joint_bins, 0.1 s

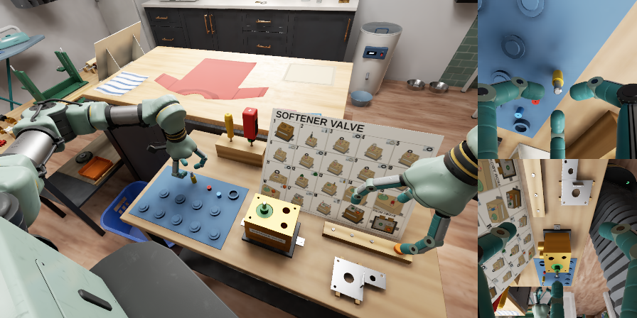R joints 101 41 -95 92 -99 99 32, 515 -175 243, -8 26 -96, -97 20 14, 110, tips 0 -63 147, 55 31 147, -55 31 147. L joints 66 66 -77 109 -134 102 88, 433 375 73, 0 0 -100, 22 98 0, 34, tips 0 25 132, 22 -12 132, -22 -12 132. Torso joints 448. Base. Camera 178 -125 651, 49 49 -72, 64 -76 -8

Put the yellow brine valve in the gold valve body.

128 128 128 128 128 128 128 197 128 128 128 128 128 128 128 128 128 126 127 128 127 128 126 129 61 128 128 128 128 128 128 128 128 128 128 128 128 128
